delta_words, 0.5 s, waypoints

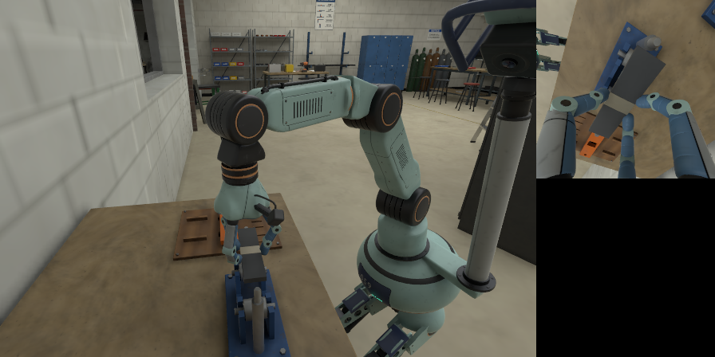R -44 343 428, 2 100 0, -98 2 -17, 37, tips 0 -34 147, 17 15 144, -18 15 144. Base. Camera 516, 0 41 91, 100 0 0

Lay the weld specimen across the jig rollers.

R right 1 down 54 near 1 ccw 1 close 14t500515495i496491497m504492498 B500500500
